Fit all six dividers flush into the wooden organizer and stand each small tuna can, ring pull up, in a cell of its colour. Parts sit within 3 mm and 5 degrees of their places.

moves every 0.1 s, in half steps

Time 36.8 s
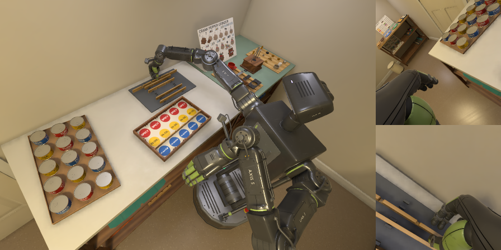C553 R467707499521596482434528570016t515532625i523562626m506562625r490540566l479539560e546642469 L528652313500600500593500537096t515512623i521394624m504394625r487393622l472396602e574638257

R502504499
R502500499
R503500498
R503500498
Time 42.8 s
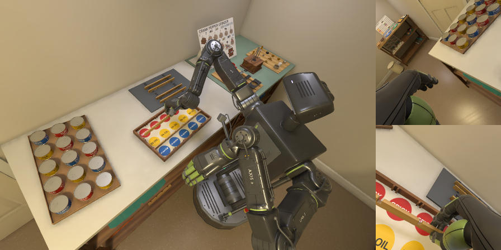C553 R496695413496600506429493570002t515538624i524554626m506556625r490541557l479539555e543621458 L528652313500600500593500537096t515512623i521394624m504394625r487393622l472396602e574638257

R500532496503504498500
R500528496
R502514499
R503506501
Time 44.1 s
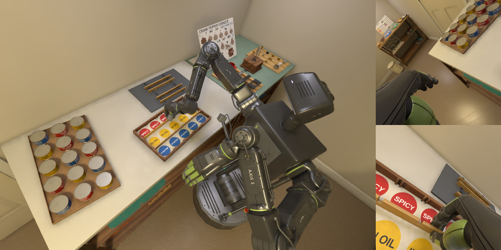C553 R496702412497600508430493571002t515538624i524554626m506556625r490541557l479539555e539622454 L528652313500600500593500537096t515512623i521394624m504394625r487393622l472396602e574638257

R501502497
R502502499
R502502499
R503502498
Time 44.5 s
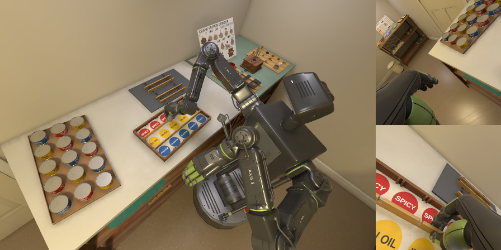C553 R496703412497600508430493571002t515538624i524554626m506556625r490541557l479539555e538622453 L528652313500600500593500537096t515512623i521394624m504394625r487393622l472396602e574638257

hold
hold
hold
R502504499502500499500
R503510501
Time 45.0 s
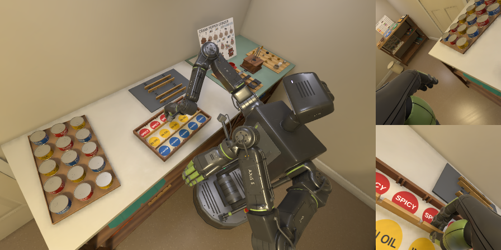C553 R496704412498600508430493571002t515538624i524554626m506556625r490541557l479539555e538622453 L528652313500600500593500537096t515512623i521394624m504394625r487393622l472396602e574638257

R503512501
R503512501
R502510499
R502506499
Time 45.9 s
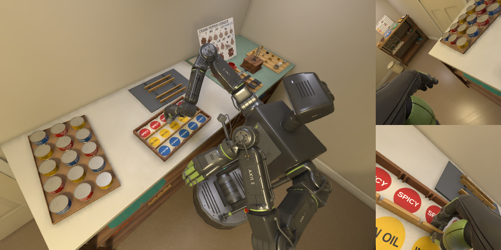C553 R496708412498600508430493571002t515538624i523554626m507556625r490541557l479539555e536623452 L528652313500600500593500537096t515512623i521394624m504394625r487393622l472396602e574638257

Rt500498500i500502500m500502500l501500500
Rt500496500i500504500m500505500l501500500
Rt500490500i501512500m500511500r500500502l500500501
Rt500488500i500513500m500511500r500499504
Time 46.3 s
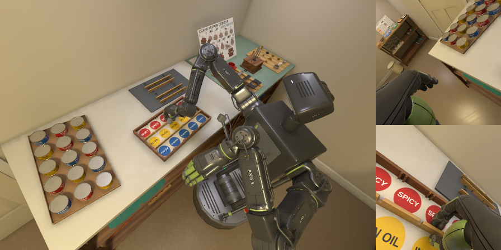C553 R495708412498600508430493571017t515531625i524562626m507563625r490541558l479539555e536624452 L528652313500600500593500537096t515512623i521394624m504394625r487393622l472396602e574638257

Rt500492500l500500503
Rr500499506
Ri500501500
Rr500501503l500500502
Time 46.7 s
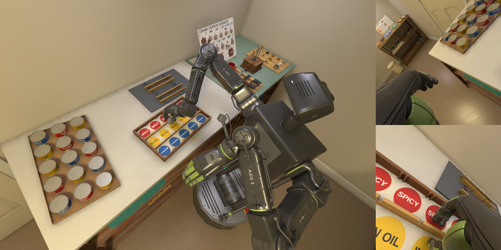C553 R496708412498600508430493571029t515525624i524569626m507569625r490540564l479539558e536624452 L528652313500600500593500537096t515512623i521394624m504394625r487393622l472396602e574638257

R502488499r500500502
R502470499
R502458515r500500501
R500456544498502501500e543518558
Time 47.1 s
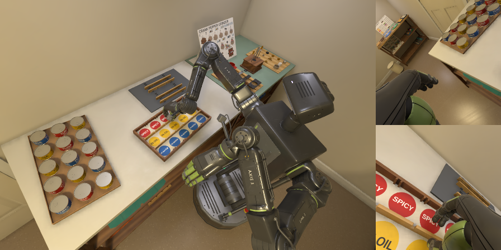C553 R495702414498600508430493571029t515525625i524569626m507569625r490540566l478539559e539622454 L528652313500600500593500537096t515512623i521394624m504394625r487393622l472396602e574638257

R498468577
R497482606498504501500
R498492608499504503500
R498498589
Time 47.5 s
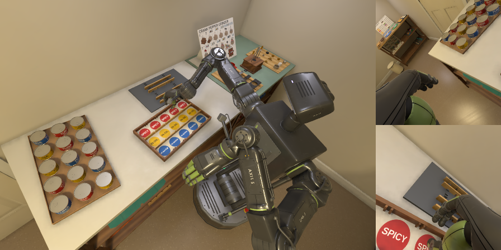C553 R495699435498600506432494573029t515525625i524569626m507569625r490540566l478539560e555640474 L528652314500600500593500537096t515512623i521394624m504394625r487393622l472396602e574638257

R498500568e546672536
R499500558501502502500e536654510
R501498573e544626500
R499496602501504502500e553604495
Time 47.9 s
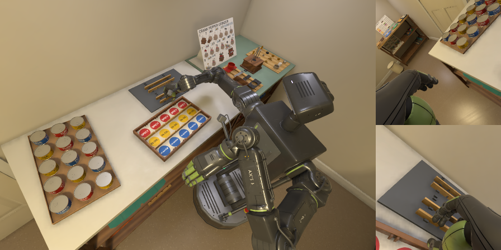C553 R494699449497600505432495573029t515525625i524569626m507569625r490540566l478539560e564672479 L528652313500600500593500537096t515512623i521394624m504394625r487393622l472396602e574638257

R501500617501506502500e557582495
R500506608e548554495
R500510588501504502500e535536496
R498512561e524524498
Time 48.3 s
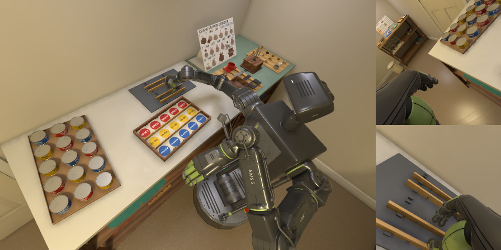C553 R494702470498600503434496575029t515525625i524569626m507569625r490540566l478539560e574686477 L528652314500600500593500537096t515512623i521394624m504394625r487393622l472396602e574638257

R500510537501502502500e515512498
R500502516
hold
R501496497
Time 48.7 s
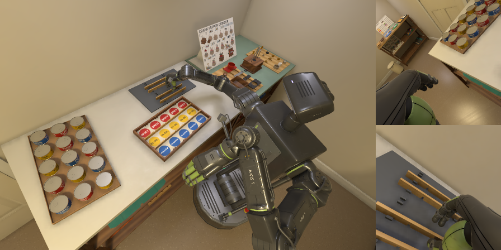C553 R493703474497600504435495576029t515525625i524569626m507569625r490540566l478539560e576687477 L528652313500600500593500537096t515512623i521394624m504394625r487393622l472396602e574638257

hold
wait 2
R501496497
hold
hold
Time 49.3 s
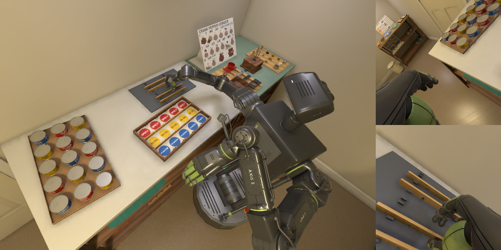C553 R493703473497600504435495576029t515525625i524569626m507569625r490540566l478539560e576687477 L528652313500600500593500537096t515512623i521394624m504394625r487393622l472396602e574638257

hold
R497514499t500506500i500494500m500495500
R495528499499500498500
R496526498i500494500m500495500
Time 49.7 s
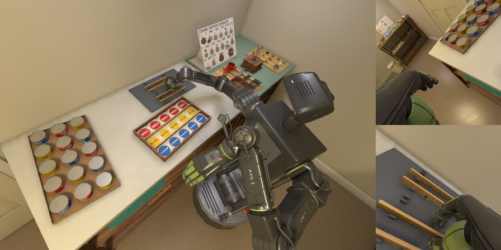C553 R492707473498600503435496576019t515530625i524563626m507564625r490540566l478539560e576688477 L528652313500600500593500537096t515512623i521394624m504394625r487393622l472396602e574638257

R499514498t500505500i500494500m500495500
R502508499t500505500i500494500m500495500
R503504498i500494500m500495500
R503502498t500505500i500494500m500495500
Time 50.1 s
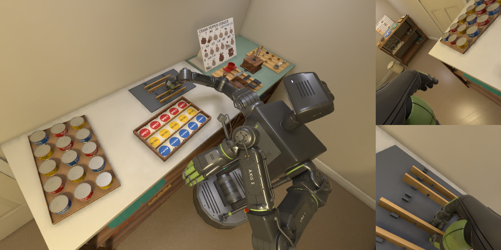C553 R492709473498600503435496576008t515535625i524557626m507559625r490540566l478539560e577689477 L528652313500600500593500537096t515512623i521394624m504394625r487393622l472396602e574638257

R502502499t500505500i500494500m500495500
Rt500505500i500494500m500495500
Rt500500499i500498499m500495500
Rt501505498i499496498m500499499
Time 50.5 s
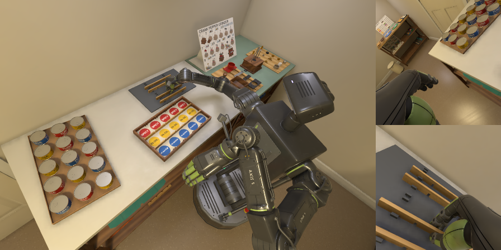C553 R492709473498600503435496576003t515536625i524553626m507554626r490540566l478539560e577689477 L528652313500600500593500537096t515512623i521394624m504394625r487393622l472396602e574638257

Rt501510497i498495498m499498498r500500498l501500498
Rt502515495i498493498m499497497r500500497
Rm499495498l501500497
Rr500500497
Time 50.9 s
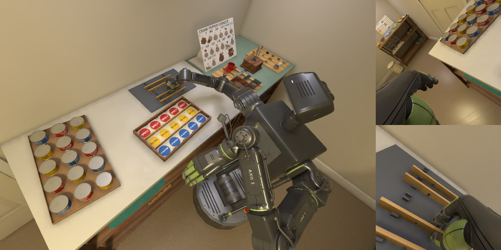C553 R492709473498600503435496576002t515538624i524554626m506555625r490540563l479539557e577689477 L528652313500600500593500537096t515512623i521394624m504394625r487393622l472396602e574638257

R502498499t501512496i498492497r500500497l501500497
Rm500495497
Rr500500497l500500498
Rl500500498
hold
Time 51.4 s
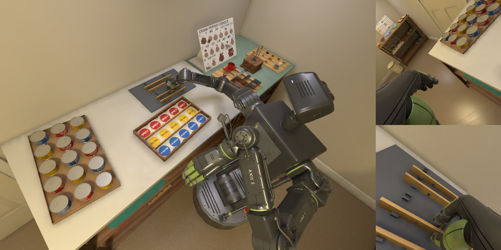C553 R492709473498600503435496576002t515538624i524553626m506555625r491540559l479539554e577689477 L528652313500600500593500537096t515512623i521394624m504394625r487393622l472396602e574638257

Rr500501498l500501498
hold
R503500501
Rr499501499l500501499
hold
R502498499
Rt501510497i499495498r500501499l501500502
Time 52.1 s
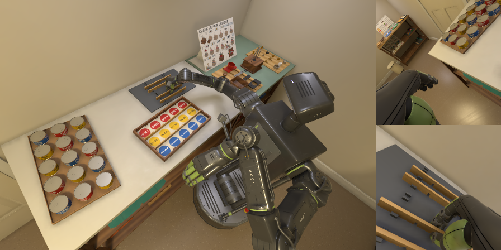C553 R492709473498600503435496576002t515538624i524553626m506555625r490541557l478541552e577689477 L528652313500600500593500537096t515512623i521394624m504394625r487393622l472396602e574638257

hold
hold
Rl501500502
hold
Rl501499501
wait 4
R503486498
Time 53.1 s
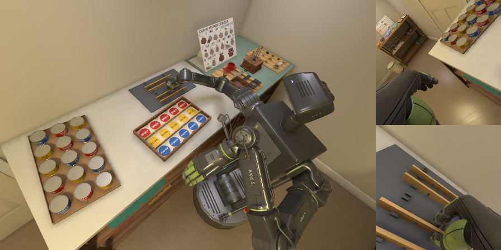C553 R492709473498600503435496576002t515537624i525553626m506555625r490542556l479540554e577689477 L528652313500600500593500537096t515512623i521394624m504394625r487393622l472396602e574638257

R503472498
R501448495
R500434488500494500500
R497442458502478499500
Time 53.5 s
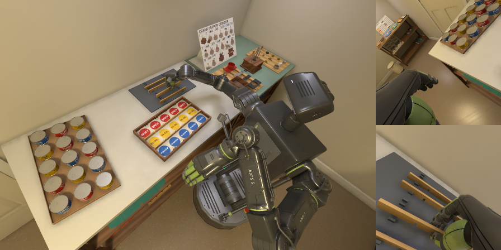C553 R492700472498600503434496575002t515537624i525553626m506555625r490542556l479540554e574686477 L528652313500600500593500537096t515512623i521394624m504394625r487393622l472396602e574638257

R495464427502462499500e487478505
R496484412503454501500e493484504
R496494410503452501500
R495500408500450500500
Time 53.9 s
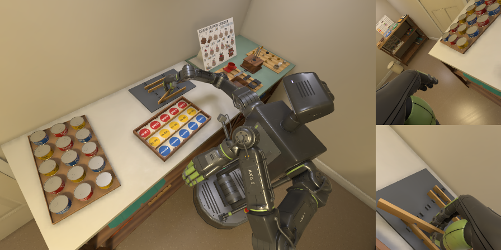C553 R491696455497600505414495550002t515537624i525553626m506555625r490542556l479540554e572682478 L528652313500600500593500537096t515512623i521394624m504394625r487393622l472396602e574638257

R494498409500452500500
R494500409500452500500 L502498499
R494500409500452500500
R493498407500452500500
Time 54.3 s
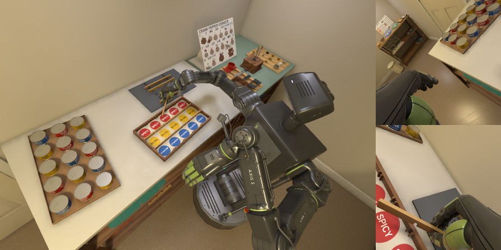C553 R489697436496600504402496517002t515537624i525553626m506555625r490542556l479540554e568677479 L528652313500600500593500537096t515512623i521394624m504394625r487393622l472396602e574638257

R493498407501450502500
R493498407499450503500
R494498409498452501500
R494498409500452500500
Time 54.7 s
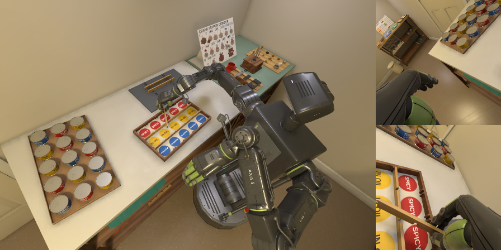C553 R487697417495600503402496480002t515537624i525553626m506555625r490542556l479540554e561662479 L528652313500600500593500537096t515512623i521394624m504394625r487393622l472396602e574638257

R493498407501452502500e463362480
R493498407499452503500
R494500406498452501500
R493496416498456501500
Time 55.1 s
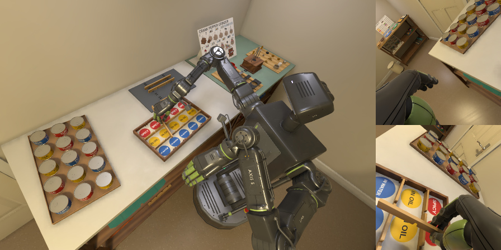C553 R485698398494600503415497447002t515537624i525553626m506555625r490542556l479540554e551635471 L528652313500600500593500537096t515512623i521394624m504394625r487393622l472396602e574638257

R494498430498464501500
R497496446498472501500
R499496462498480501500
R500496479
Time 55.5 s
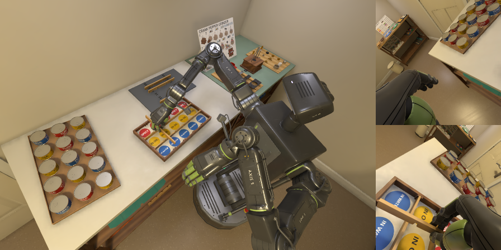C553 R484698386494600502429497430002t515537624i525553626m506555625r490542556l479540554e545627463 L527652313500600500593500537096t515512623i521394624m504394625r487393622l472396602e574638257

hold
R502496499498500501500
hold
R502500499
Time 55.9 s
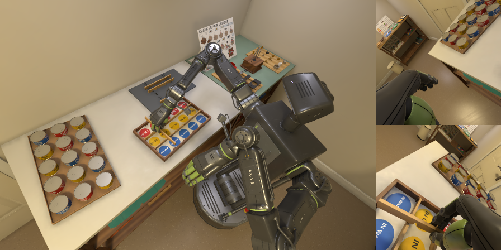C553 R484698386494600501429496429002t515537624i525553626m506555625r490542556l479540554e544627462 L528652313500600500593500537096t515512623i521394624m504394625r487393622l472396602e574638257

R500512496495502499500
R498524492490502494500
R500522496493502495500
R501514497
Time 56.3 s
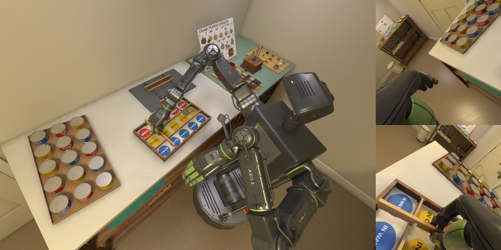C553 R483702384497600496428495430002t515537624i525553626m506555625r490542556l479540554e543629462 L527652313500600500593500537096t515512623i521394624m504394625r487393622l472396602e574638257

R503506498
R503504498
R504504500
R503504501
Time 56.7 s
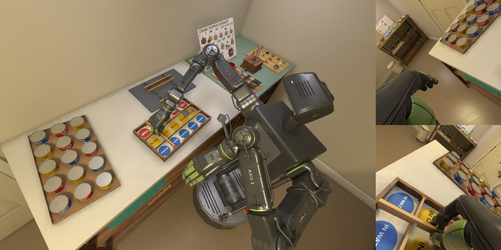C553 R484703384497600496428495431002t515537624i525553626m506555625r490542556l479540554e542629462 L528652313500600500593500537096t515512623i521394624m504394625r487393622l472396602e574638257

hold
hold
hold
R506500494
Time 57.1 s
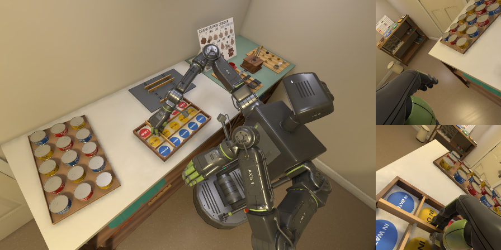C553 R483704384497600496428495431002t515537624i525553626m506555625r490542556l479540554e542629462 L528652313500600500593500537096t515512623i521394624m504394625r487393622l472396602e574638257

R508502491
R508502493
R503502498
R503504498
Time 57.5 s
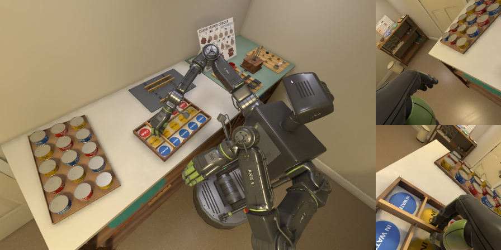C553 R484705384497600496428495431002t514537624i525553626m506555625r490542556l479540554e542629461 L528652313500600500593500537096t515512623i521394624m504394625r487393622l472396602e574638257

R503506498
hold
hold
hold
R505498501
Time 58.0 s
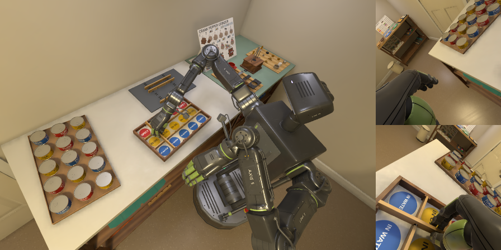C553 R484706384497600496428495431002t514537624i525553626m506555625r490542556l479540554e541629461 L528652313500600500593500537096t515512623i521394624m504394625r487393622l472396602e574638257

R506496503
R505492501
R504490500
R503494498
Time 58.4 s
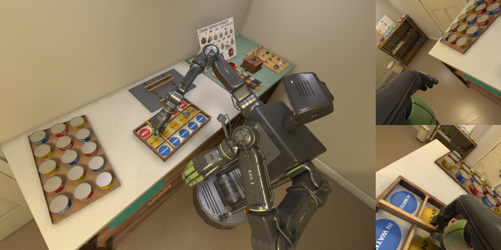C553 R485705384497600496428495431002t514538624i525553626m506555625r490542556l479540554e542630462 L527652313500600500593500537096t515512623i521394624m504394625r487393622l472396602e574638257

R503500498
hold
hold
hold
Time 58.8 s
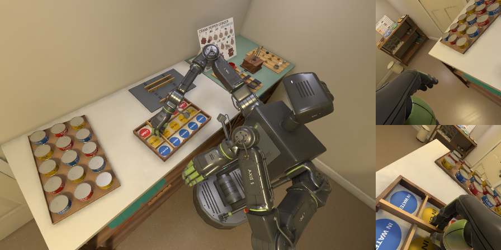C553 R485706384497600496428495431002t514538624i525553626m506555625r490542556l479540554e542630462 L527652313500600500593500537096t515512623i521394624m504394625r487393622l472396602e574638257

R502502499498498497500
R498506501494498494500
R499508503494498494500
R501508502
